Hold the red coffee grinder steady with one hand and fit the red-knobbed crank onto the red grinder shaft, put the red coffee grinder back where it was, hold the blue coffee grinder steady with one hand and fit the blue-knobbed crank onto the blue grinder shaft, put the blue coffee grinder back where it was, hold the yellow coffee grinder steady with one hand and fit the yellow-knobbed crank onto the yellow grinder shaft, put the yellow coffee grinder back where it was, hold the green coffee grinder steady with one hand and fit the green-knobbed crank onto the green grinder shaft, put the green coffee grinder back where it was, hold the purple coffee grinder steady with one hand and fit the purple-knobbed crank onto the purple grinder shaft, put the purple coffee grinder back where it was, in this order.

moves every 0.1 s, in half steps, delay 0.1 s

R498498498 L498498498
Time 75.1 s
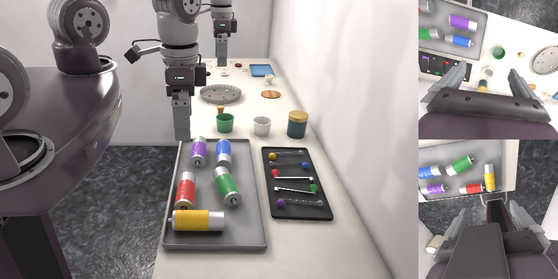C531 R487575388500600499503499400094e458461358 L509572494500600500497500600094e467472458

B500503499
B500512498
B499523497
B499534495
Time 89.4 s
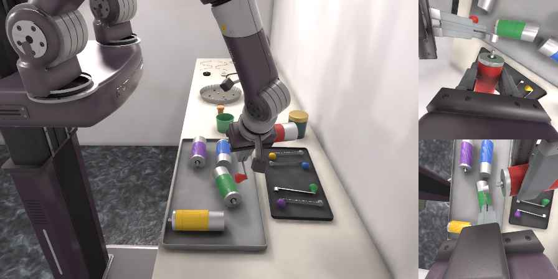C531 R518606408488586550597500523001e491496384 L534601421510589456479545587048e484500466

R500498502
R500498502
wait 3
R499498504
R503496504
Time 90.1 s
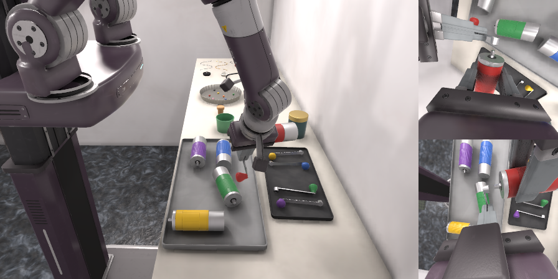C531 R519606408488586551597500523001e491497385 L534601421510589456479545587048e484500466

R507496505 L498496502
R509498505
R509500505
R510498503
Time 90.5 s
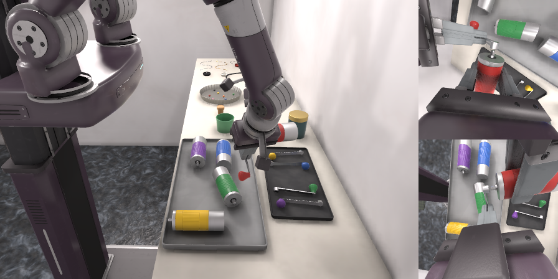C531 R521606409488586550597500523001e492497385 L534601421510589456479545587048e484500466

R510498503
R510498503
R506498503
R504498502
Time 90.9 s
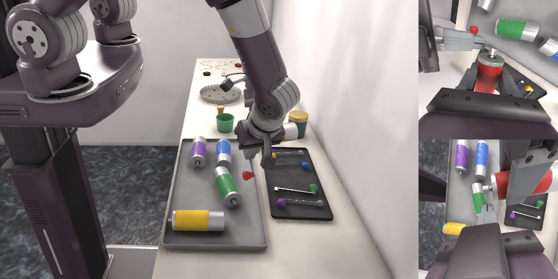C531 R523606409488585551597500523001e493498385 L534601421510589456479545587048e484500466

hold
R502498502500500498500
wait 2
R498498502500500500500
hold
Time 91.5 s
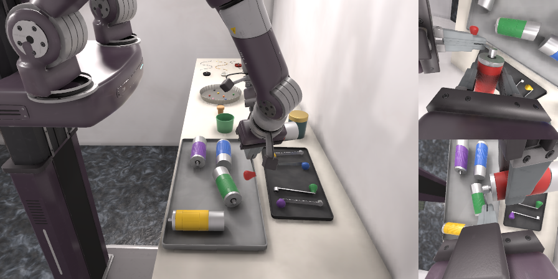C531 R523606410488585551597500523001e493498386 L534601421511589457479545587048e483499466

hold
hold
R498498502500500500500
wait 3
R500498502500500498519
hold
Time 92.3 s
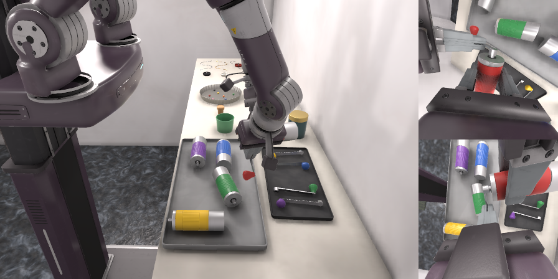C531 R523606410487585551597501523001e493498385 L534601421511589456479545587048e483499466

hold
hold
hold
R498492498
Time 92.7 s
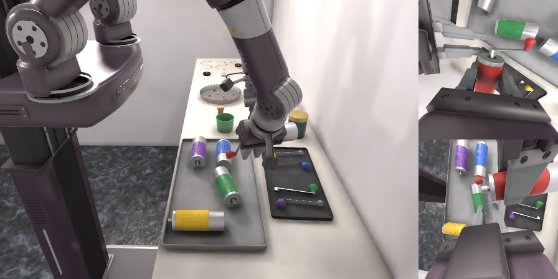C531 R523606410488585551597500523020e493498385 L534601421510589456479545587048e484500466

R501484492
R502470484500500498500
R499456476
R487454474498502502500
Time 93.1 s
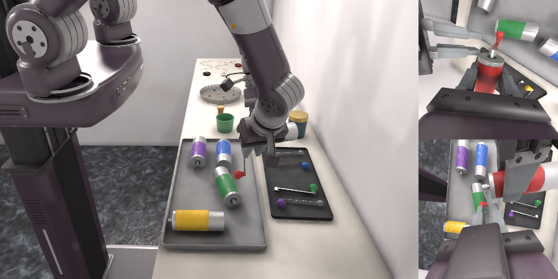C531 R524603408488585551597500523020e492496384 L534601421510589456479545587048e484500466

R473462476498506504500
R466476480495516509500
R468492482490530517540
R476504481487542523540
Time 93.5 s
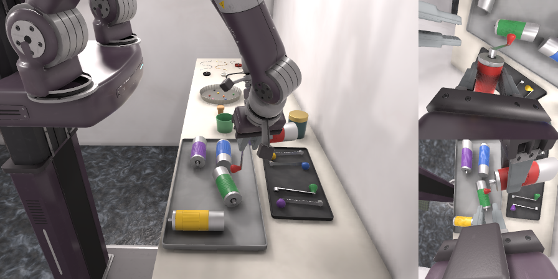C531 R520595402489586550599503517020e487489382 L534601421510589456479545587048e484500466

R484510480485550526540
R488512480484556528518
R488514480483558526500 L496496501
R490514481483558524500 L482496500501494504500
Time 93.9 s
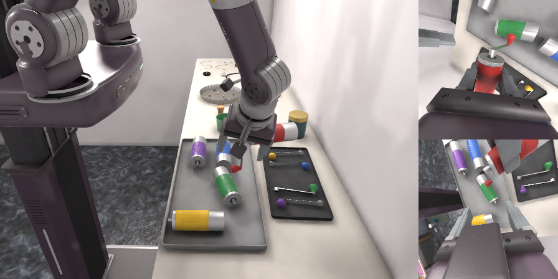C531 R516597398490589545595521479078e486487381 L534601421510589456479545587048e484500466

R490512481483558524500 L460498495504484513500
R488512480483560524500 L431498489509470521500
R488514480485560522500 L403498484516456530500
R489514478485560520500 L383496481520446535500
